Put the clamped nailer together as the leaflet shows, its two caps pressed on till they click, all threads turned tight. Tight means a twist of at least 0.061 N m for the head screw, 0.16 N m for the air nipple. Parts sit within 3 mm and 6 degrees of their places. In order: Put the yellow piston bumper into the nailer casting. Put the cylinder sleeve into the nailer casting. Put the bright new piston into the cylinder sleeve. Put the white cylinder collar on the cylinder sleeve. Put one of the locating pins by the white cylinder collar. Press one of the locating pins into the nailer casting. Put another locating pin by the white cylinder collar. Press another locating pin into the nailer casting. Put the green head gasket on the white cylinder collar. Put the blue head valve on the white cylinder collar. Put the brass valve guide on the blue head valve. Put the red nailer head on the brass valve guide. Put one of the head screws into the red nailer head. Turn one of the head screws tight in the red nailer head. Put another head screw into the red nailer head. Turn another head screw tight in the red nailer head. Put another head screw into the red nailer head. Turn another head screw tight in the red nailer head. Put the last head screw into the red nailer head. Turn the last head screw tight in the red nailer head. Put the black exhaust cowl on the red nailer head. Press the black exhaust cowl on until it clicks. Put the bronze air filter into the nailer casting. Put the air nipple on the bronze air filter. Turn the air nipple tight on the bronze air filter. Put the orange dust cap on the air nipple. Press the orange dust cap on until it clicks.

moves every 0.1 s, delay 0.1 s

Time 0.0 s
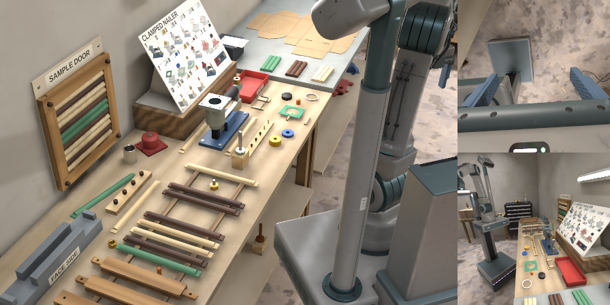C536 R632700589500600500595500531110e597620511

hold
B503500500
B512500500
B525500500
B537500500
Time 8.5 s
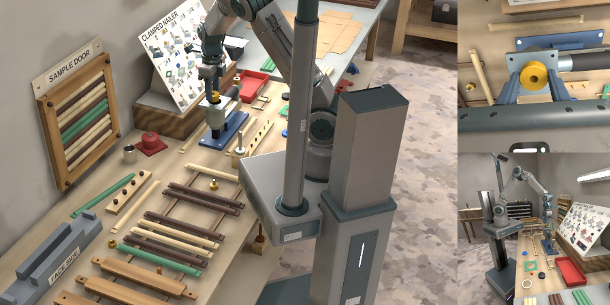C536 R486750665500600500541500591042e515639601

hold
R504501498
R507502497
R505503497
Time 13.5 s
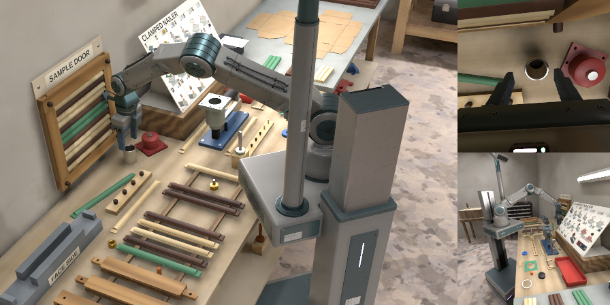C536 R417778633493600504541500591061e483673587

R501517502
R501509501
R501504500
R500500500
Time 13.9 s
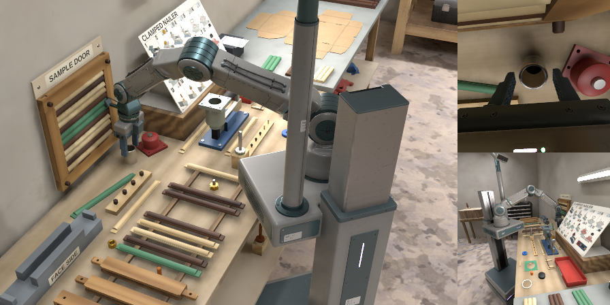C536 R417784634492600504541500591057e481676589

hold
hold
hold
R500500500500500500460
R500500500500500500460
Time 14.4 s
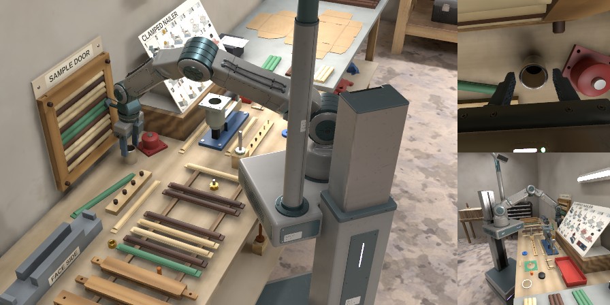C536 R417784634492600504541500591057e481676589

R500500500500500500460
R501499500500500500490
R501499500500500500490
R500500501500500500490
hold
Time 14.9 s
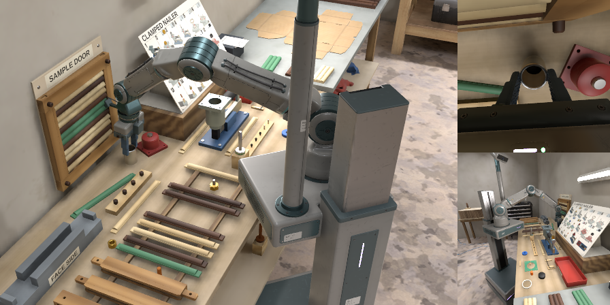C536 R417784634492600504541500591042e481676589

R500500500
hold
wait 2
R500485500
R501471501
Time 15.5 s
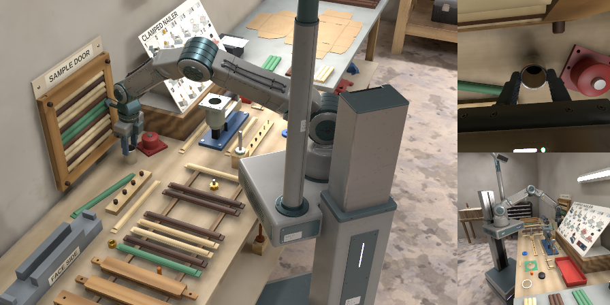C536 R417784634492600504541500591042e481677589

R508459503e511475494
R516456506
R526458510
R535463514
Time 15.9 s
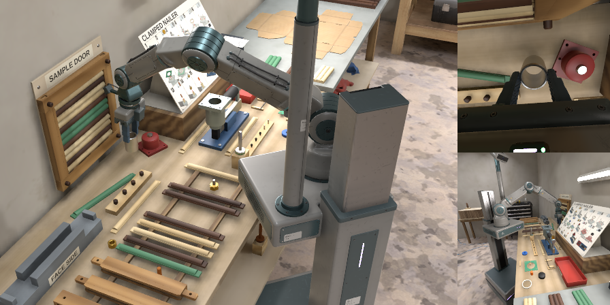C536 R420769635492600504541500591042e486667587

R540469517
R542471518
R543473518e525472503
R543473518e526474502
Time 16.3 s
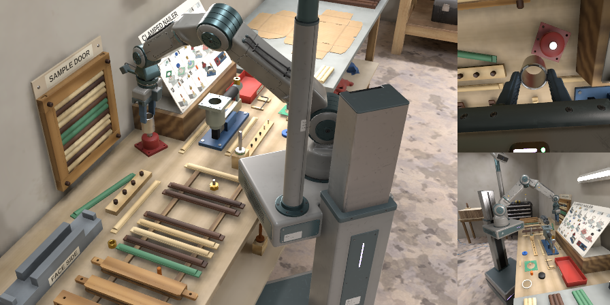C536 R436755642491600504541500591042e497652589

R543474518e527476503
R544474518
R545475519
R545477518
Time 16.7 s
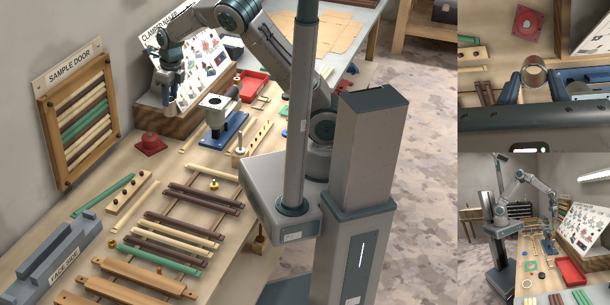C536 R454744650492600504541500591042e508641590

R546481519
R547486520
R548493520e520489506
R545500519
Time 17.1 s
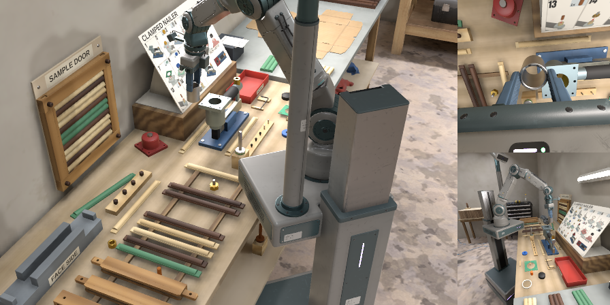C536 R473736658492600504541500591042e521634593

R533509514
R520516508
R508513503
hold
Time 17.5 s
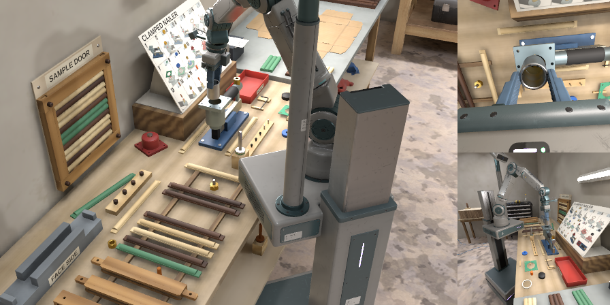C536 R488739664492600503541500591042e525632596

hold
hold
R500500500
hold
R501501499
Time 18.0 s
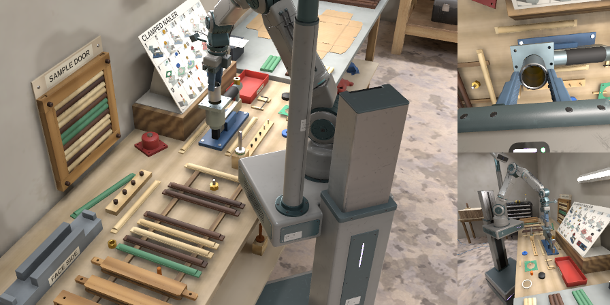C536 R488741664492600504541500591042e524632597

R501503499
R501504500
R500504500
R500503500
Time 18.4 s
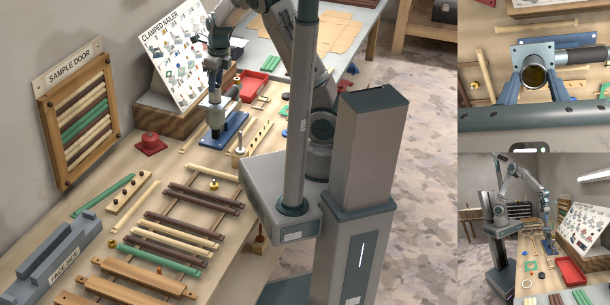C536 R488742664492600504541500591042e524633597

hold
R501501500
R500502500
R500502500
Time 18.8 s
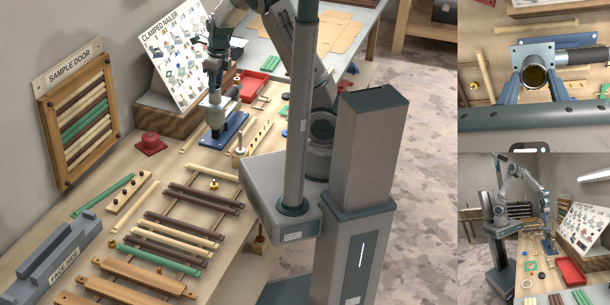C536 R488743664492600504541500591042e524633597

hold
hold
R500508500
R500516500
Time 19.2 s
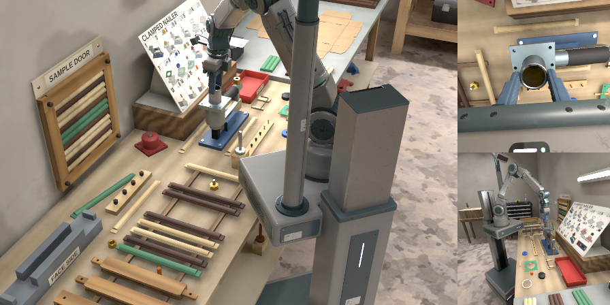C536 R488743664492600504541500591042e523633598

R500520500
R500519500
R501516500
R501511500
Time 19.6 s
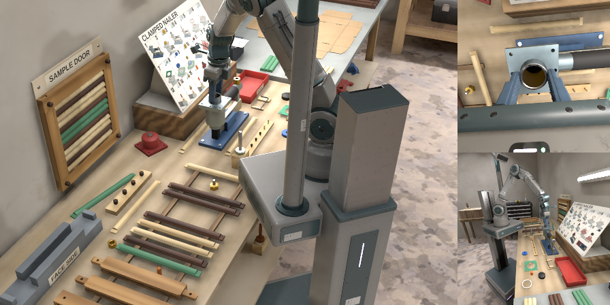C536 R488752664492600504541500591042e520636600

R500505500
hold
R500500500
hold
R500500500500500500512
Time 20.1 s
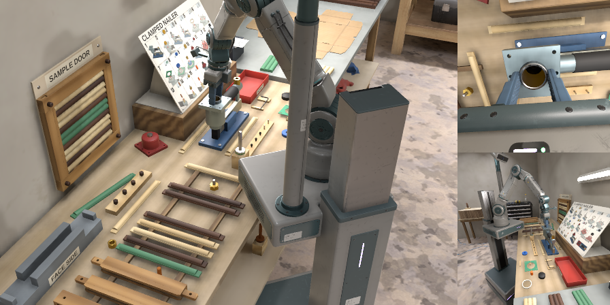C536 R488754664492600504541500591042e519637602

hold
hold
hold
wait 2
R501494500
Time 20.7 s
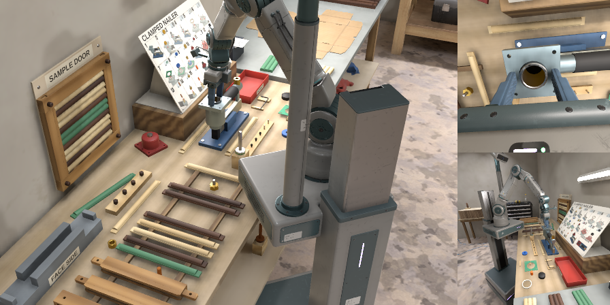C536 R488754664492600504541500591054e519637602

R502488497500500500491
R508485485500500499500
R516486472499500498492e517485477
R522490462499500497500
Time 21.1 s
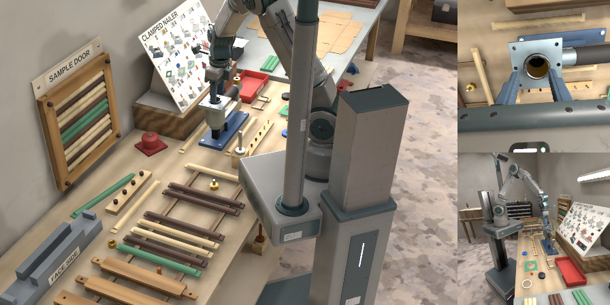C536 R491749660493600504541500591037e522634599

R524495457498500497500
R525500456498500497500
R525504457499500497500
R524509458499500497500
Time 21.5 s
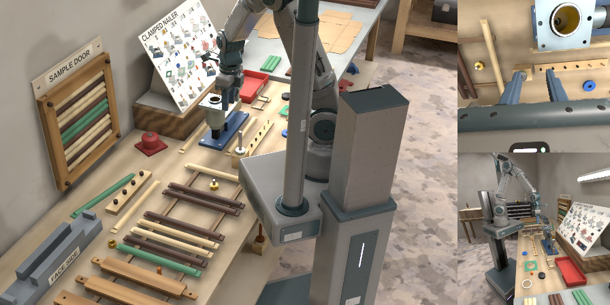C536 R501748642497600502541500591037e532627589

R522513460498500497500
R516518472
R509520485
R504514495
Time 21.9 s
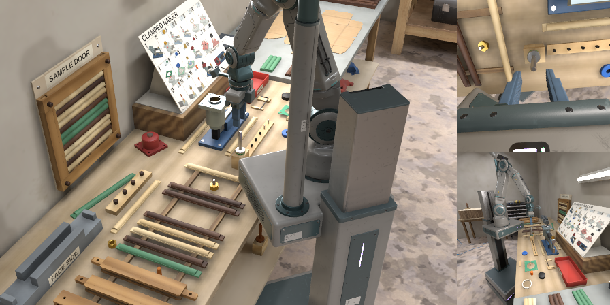C536 R509754628500600500541500591037e539624585

hold
hold
hold
R499508502e488504501
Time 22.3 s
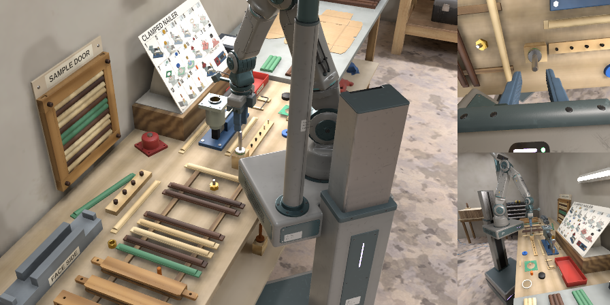C536 R509756628500600500541500591037e537625586

R500515503500500499494
R500518502
R501515501500500500495
R501513500
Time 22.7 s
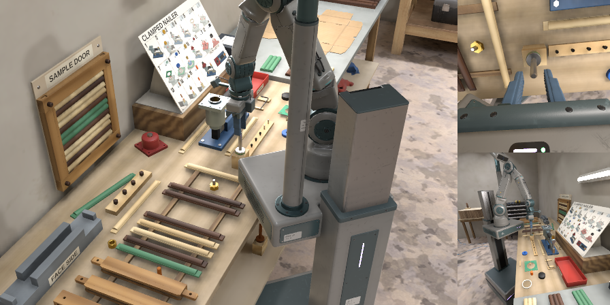C536 R509762628501600500541500591026e530628587

R500512500
R500508500
hold
hold
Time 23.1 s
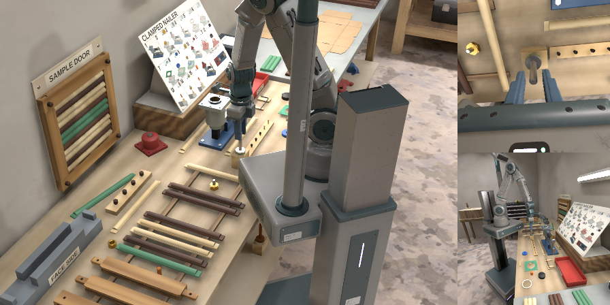C536 R509766629500600500541500591026e527630591

hold
R500500500500500500474
hold
hold
hold
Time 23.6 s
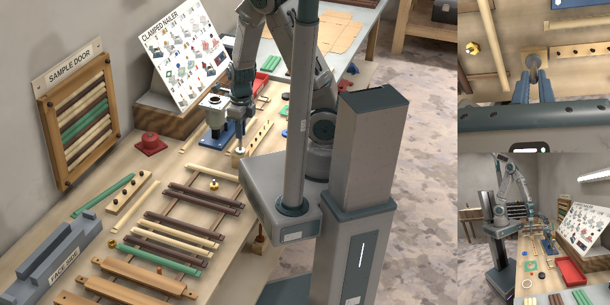C536 R509766628500600500541500591011e527630591

hold
hold
R500490500
R499478500
R499466500
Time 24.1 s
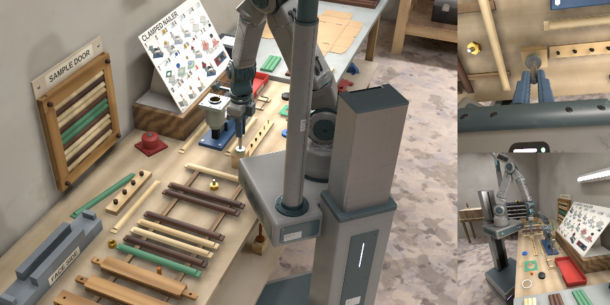C536 R509762629500600500541500591011e530628588

R499460501
R496455508
R491452517
R487452523
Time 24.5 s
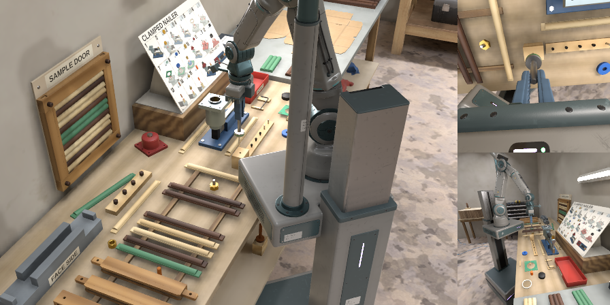C536 R508746631500600500541500591011e542623583

R485454526
R483458530
R480462534e484504502
R476471539
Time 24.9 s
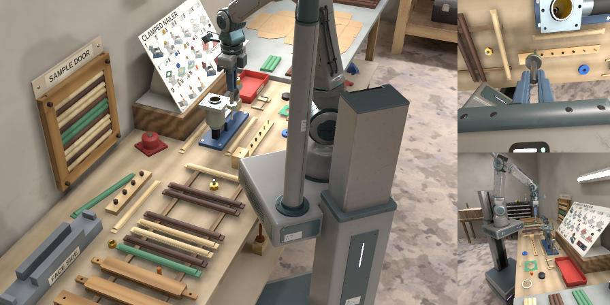C536 R502727642500600500541500591011e548622584

R474481543
R475497545
R477511541
R486523525
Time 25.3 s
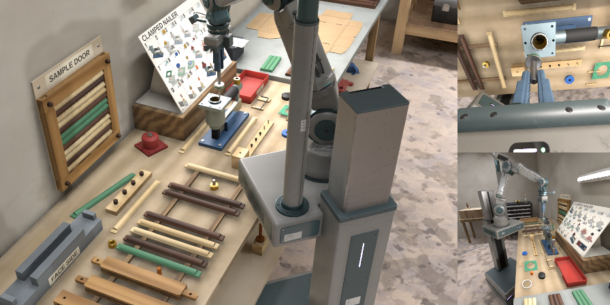C536 R491722660501600499541500591011e533627588

R495529509
R501526500
R501520499e491505502
R500511499e494503500
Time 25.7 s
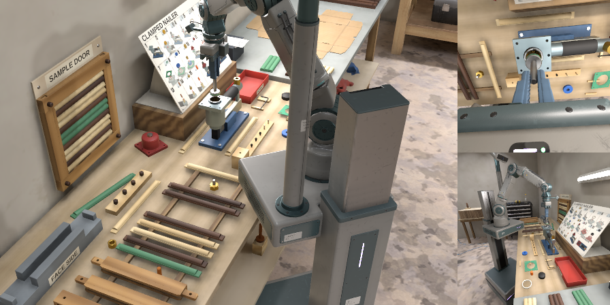C536 R488732664500600500541500591011e523633594

Re497501499
hold
hold
R500502501
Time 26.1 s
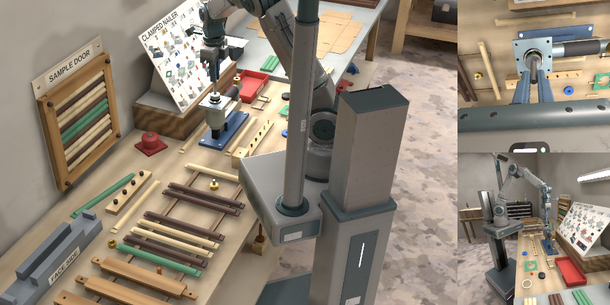C536 R488734664500600500541500591011e521633594

R501503501
R501503500
R501503500
R500502500
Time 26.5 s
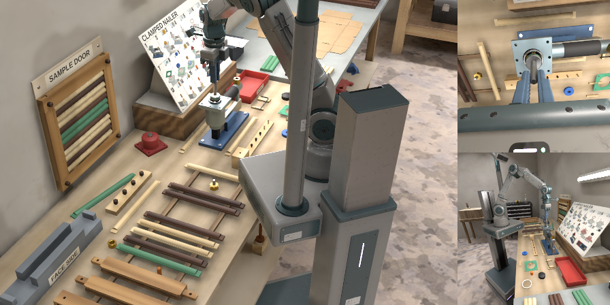C536 R489735664500600500541500591011e521634595

R500502500
R500502500
R500502500
hold
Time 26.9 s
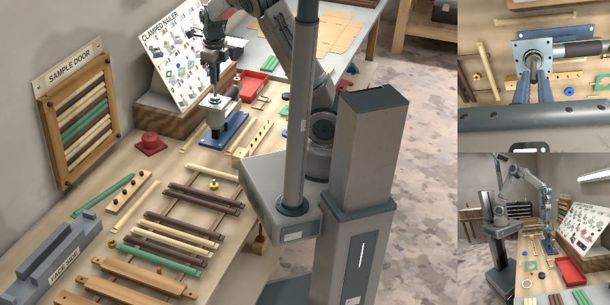C536 R488736664500600500541500591011e521634595

hold
hold
R500510500
R500520500
R500525500
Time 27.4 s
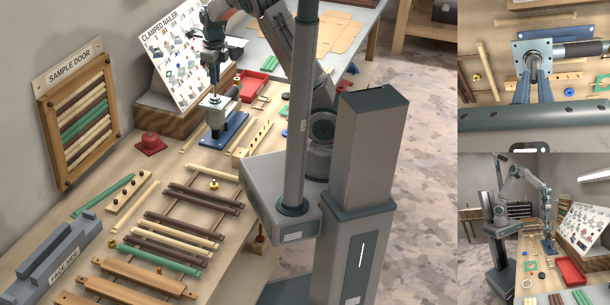C536 R488738664500600500541500591011e520634595

R500523500
R501520500
R500515500
R501508500
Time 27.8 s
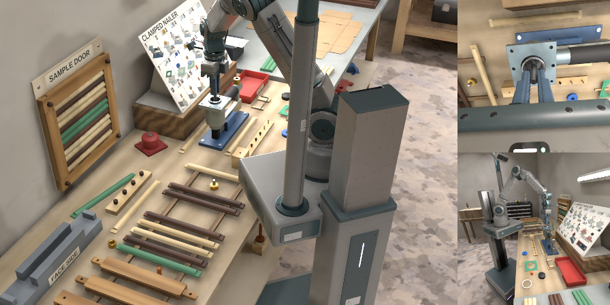C536 R488748664500600500541500591011e516638599

hold
hold
hold
R500500500500500500511
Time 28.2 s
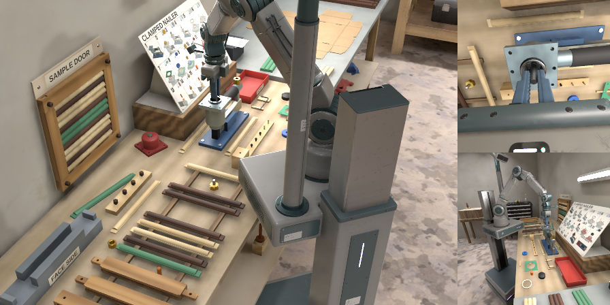C536 R489750664500600500541500591011e515638599

hold
hold
hold
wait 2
R500488500
